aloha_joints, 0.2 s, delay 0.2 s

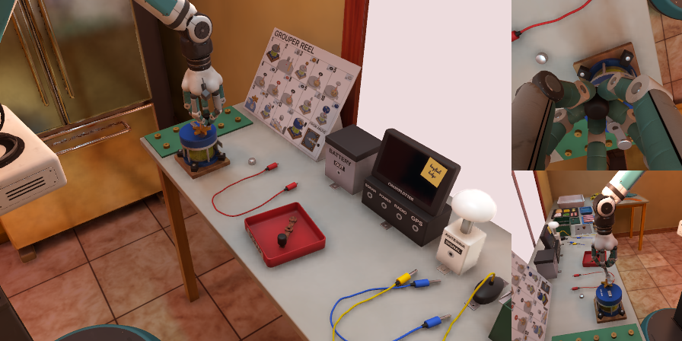R joints 5 28 108 0 43 -101, 575 -48 200, 2 0 -100, -9 100 0, 14, tips 0 -16 145, 15 -5 146, 9 12 145, -9 12 146, -14 -5 146. Torso joints 804. Camera -23 -933 810, 52 61 -60, 73 -68 -5
[0.095, 0.489, 1.878, 0.005, 0.754, -1.757, 0.09, 0.000, -0.016, 0.145, 0.015, -0.005, 0.146, 0.009, 0.012, 0.145, -0.009, 0.012, 0.146, -0.014, -0.005, 0.146, 0.804]

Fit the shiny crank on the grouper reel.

[0.101, 0.488, 1.880, 0.009, 0.753, -1.765, 0.19, 0.000, 0.014, 0.122, -0.027, 0.009, 0.105, -0.016, -0.022, 0.107, 0.017, -0.024, 0.103, 0.027, 0.009, 0.106, 0.804]
